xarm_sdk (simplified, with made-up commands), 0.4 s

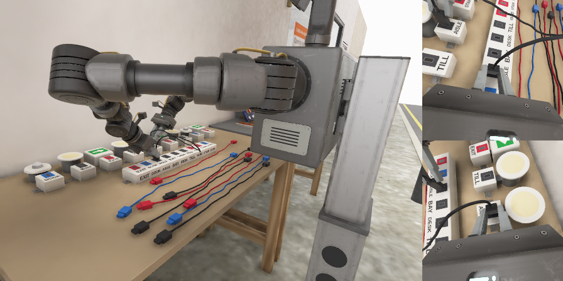R 686 5 71, 1 67 -74, 100 0 1, 23. L 541 133 68, 1 -73 -69, -100 -1 -1, 23. Base. Camera -131 756 400, 53 -80 -28, -82 -57 7
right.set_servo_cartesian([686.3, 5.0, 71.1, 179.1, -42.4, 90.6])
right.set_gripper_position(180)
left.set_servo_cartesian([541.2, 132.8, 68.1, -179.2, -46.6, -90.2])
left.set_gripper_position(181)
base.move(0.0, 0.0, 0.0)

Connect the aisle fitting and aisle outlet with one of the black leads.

right.set_servo_cartesian([686.4, 5.2, 52.0, 179.6, -41.0, 90.2])
right.set_gripper_position(2)
left.set_servo_cartesian([540.1, 132.0, 51.1, -180.1, -45.5, -89.7])
left.set_gripper_position(1)
base.move(0.1, 0.0, 0.0)
